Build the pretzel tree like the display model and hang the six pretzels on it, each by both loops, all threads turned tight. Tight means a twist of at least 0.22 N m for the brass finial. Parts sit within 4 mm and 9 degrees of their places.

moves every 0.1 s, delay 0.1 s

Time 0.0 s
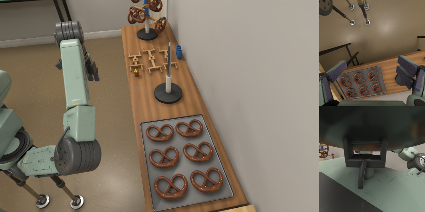C549 R430650399500600500509500600120e443633321

hold
R500497500
R500491500e500491500
R500483500e500482500
R500476500e500477500
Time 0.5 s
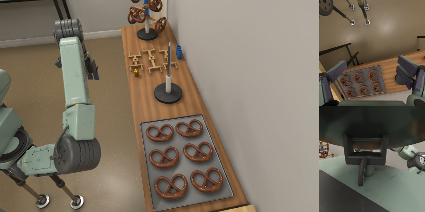C549 R430646399500600500508500600120e443629321

R500473500e499476501
R500474500e499476501
R500478500e500478500
R500480500e500479500
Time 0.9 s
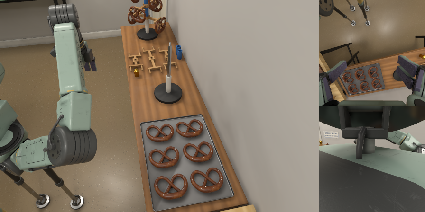C549 R430636399500600500508500600120e442619322

R500483500e501481499
R500489500e502486498
R500497500
hold
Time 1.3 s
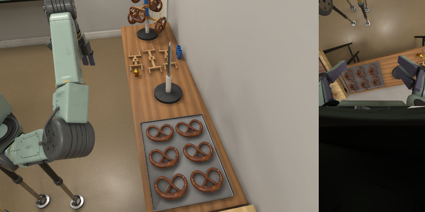C549 R430631399500600500509500600120e443613321

hold
hold
hold
B500501500
B499503500
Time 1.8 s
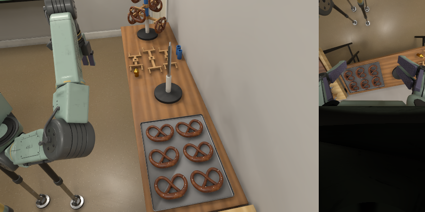C549 R430631399500600500509500600120e443614321

B499506500
B498510499
B497513499
B497516499
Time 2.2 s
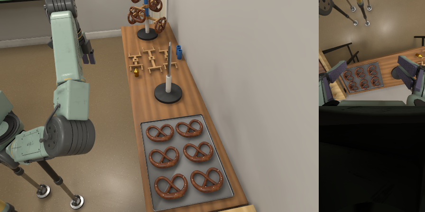C549 R430631403500600500509500600120e442614325

B496519500
B495522499
B495525499
B495528498
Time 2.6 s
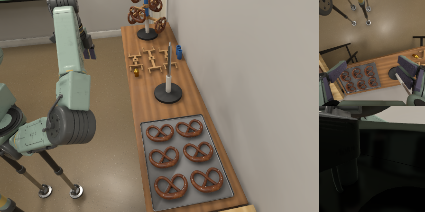C549 R429631411500600500509500600120e441614331

B494531499
B493532499
B493534498
B493537498
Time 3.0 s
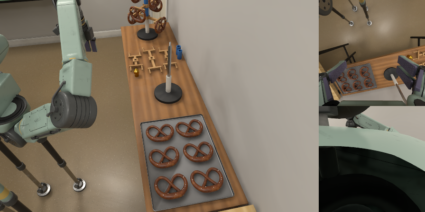C549 R428631425500600500509500600120e439614347

B492539498
B491541498
B491542498
B491543498
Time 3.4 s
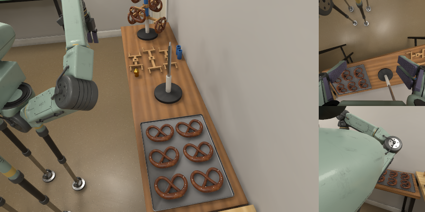C549 R426631440500600500510500600120e438614359

B491544498
B491544498
B491546498
B491547498
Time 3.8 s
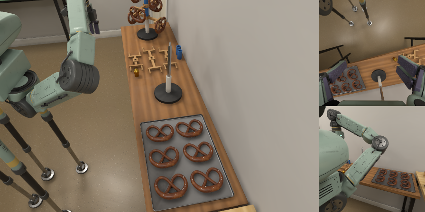C549 R424631460500600500511500599120e435614382

B491548498
B490547498
B490545498
B491545498
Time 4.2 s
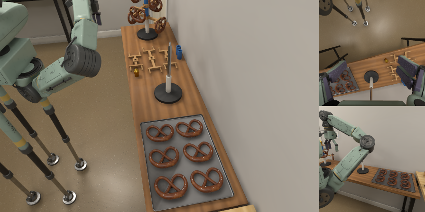C549 R423631480500600500511500599120e433614402

B491545498
B491544498
B491543498
B492541498
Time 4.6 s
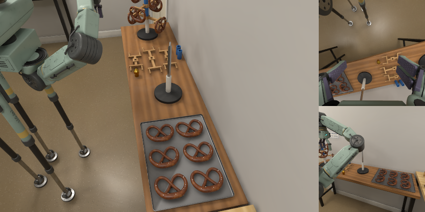C549 R422631497500600500512500599120e432614416

B492539498
B492538498
B493535498
B494534498
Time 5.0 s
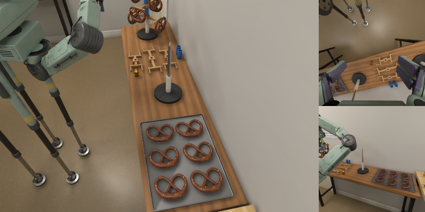C549 R420631513500600500512500599120e430614432

B494532499
B494529499
B494526499
B495523499
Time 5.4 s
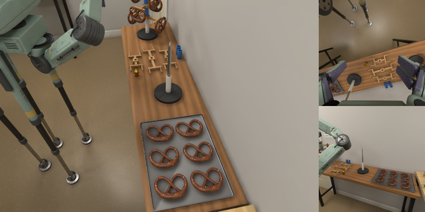C549 R420631527500600500513500599120e429614448

B496520499
B497517499
B497514499
B498511500
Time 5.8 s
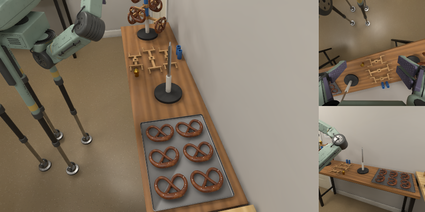C549 R419631534500600500513500599120e428614454

B498508500
B499505500
hold
hold
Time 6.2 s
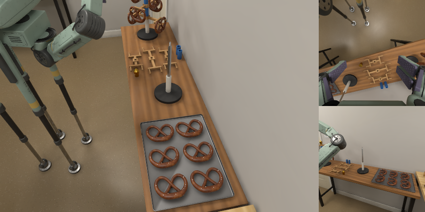C549 R419631537500600500513500599120e428614458

R504503499501506500500
R507507499502513501460
R512512499503521502460
R516516498505527502460
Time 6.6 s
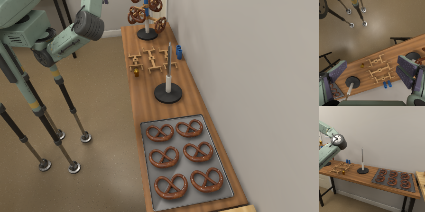C549 R422634536499600502530498595114e427614455

R519518497505532503460
R520518497506534504460e500513481
R520519497505534504461e502516483
R521519497505533505500
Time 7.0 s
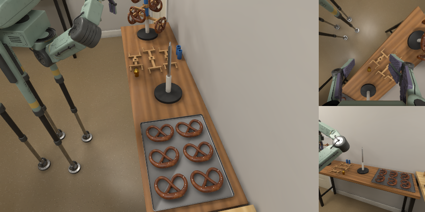C549 R430642535497599511571494570079e426618446

R520518497505533505500e498512483
R521518496505534506500e502518484
R521519496505533507500
R522519496504534508500
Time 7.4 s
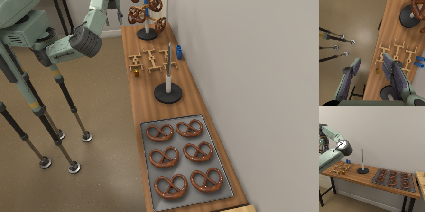C549 R438649534496598519594498534058e425623441

R521519496504534509500e501517487
R521518496504533509500e503520488
R521520496504533510500
R521518496504532511500
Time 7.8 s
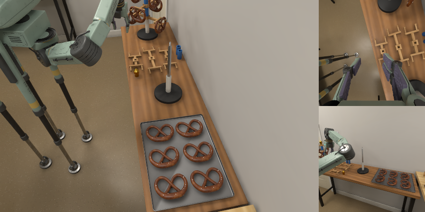C549 R448658532494596528597512479058e424630434

R520518496504532511500
R521519496503532512500
R521519496503531513500
R521518497503532513500
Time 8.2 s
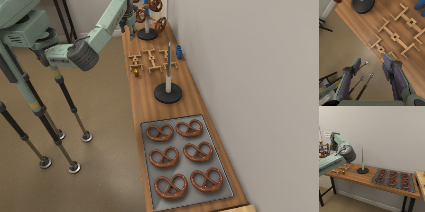C549 R457666530491593536573531439058e422632430

R520518497503531514500
R520518497503531515500
R520518497502530515500
R519519497502531516500
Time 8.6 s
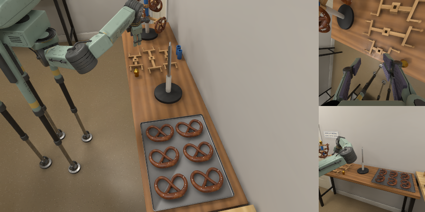C549 R464673529490590543537544418058e421633428

R519519498502530516500
R518518498502529517500
R518518499502528518500
R517519499502529518500
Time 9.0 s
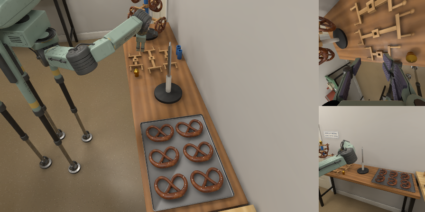C549 R472680528488585551487549414058e421634428

R517519499501529519500
R516518499501528520500
R517518501502528521500
R516519501502527521500
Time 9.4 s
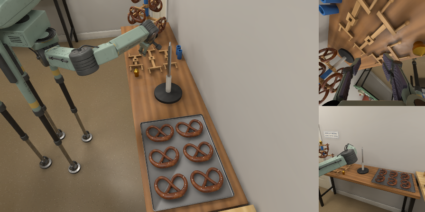C549 R480690528487580559435538434058e424637429

R514518502501526521500
R513518502500525521500
R513517503500524521500
R511515503501521519500
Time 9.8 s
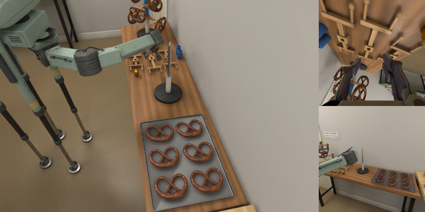C549 R486696529486575564410517460058e426639430

R508511502501515513500
R504507501500509508500
R502503501500504504500
hold
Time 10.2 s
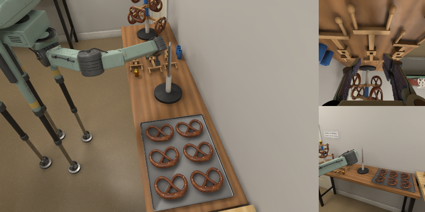C549 R489701529485572568402500479058e428641432

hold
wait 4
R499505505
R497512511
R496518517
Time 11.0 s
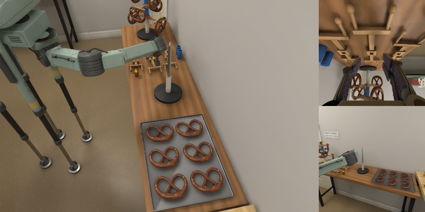C549 R489701530485572568402500479058e428642432

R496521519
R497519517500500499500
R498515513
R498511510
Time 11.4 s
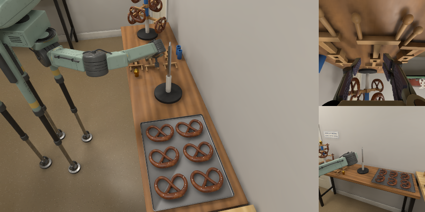C549 R487710538486572568402500479058e432645436

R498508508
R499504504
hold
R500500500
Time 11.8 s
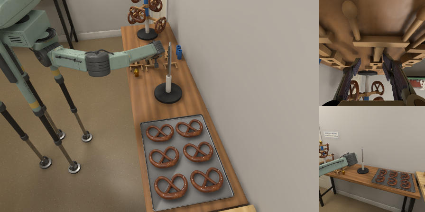C549 R486713541486572568402500479058e433646437

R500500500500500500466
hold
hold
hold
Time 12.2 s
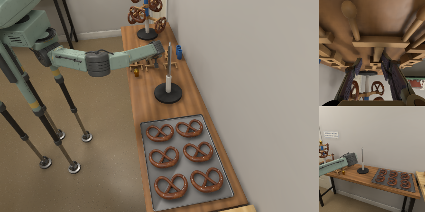C549 R486713541486572568402500479047e433646437

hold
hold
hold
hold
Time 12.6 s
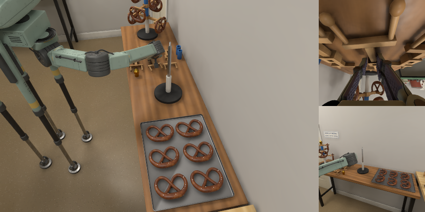C549 R486713541486572568402500479024e433646437

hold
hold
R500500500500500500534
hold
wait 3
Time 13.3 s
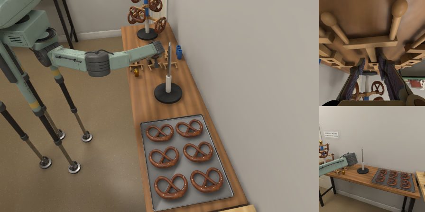C549 R486713541486572568402500479040e433646437

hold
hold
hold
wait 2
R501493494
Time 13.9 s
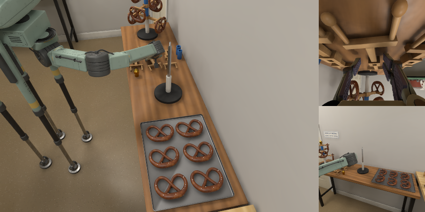C549 R486713541486572568402500479058e433646437

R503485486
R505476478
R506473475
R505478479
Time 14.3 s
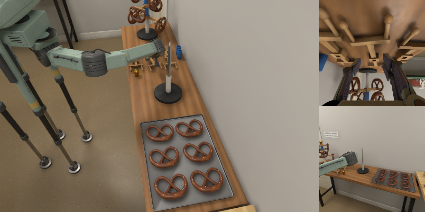C549 R488706534486572568402501479058e431644434

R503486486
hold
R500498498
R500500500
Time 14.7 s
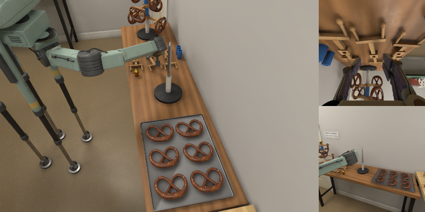C549 R489700529486572568402500479058e428641432

hold
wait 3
R497503510500496500500
R494507521500492500500
R491514531499490500500
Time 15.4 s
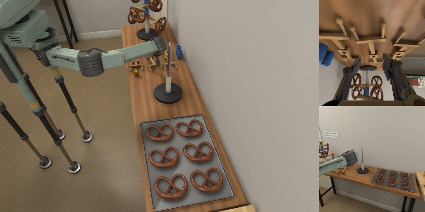C549 R488701532483572568403501475058e430643435

R490519533499491500500
R491520528500495500500
R493520520
R495516514
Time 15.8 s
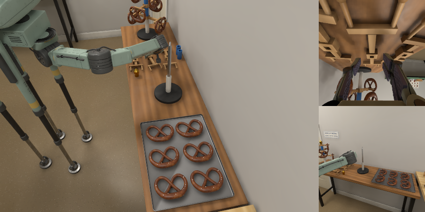C549 R484709544476572565406500465058e436647442

R496510511
R497506505
R499502501
hold
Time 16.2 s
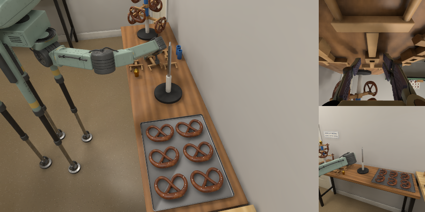C549 R483713548476572565406500465058e437648443

R501500500500500500466
hold
R500500500
hold
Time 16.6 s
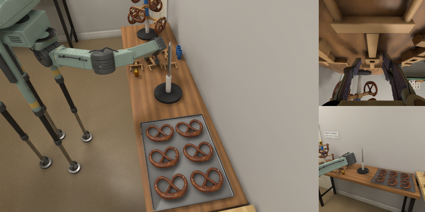C549 R483713548476572565406500465050e437648444

hold
hold
hold
hold
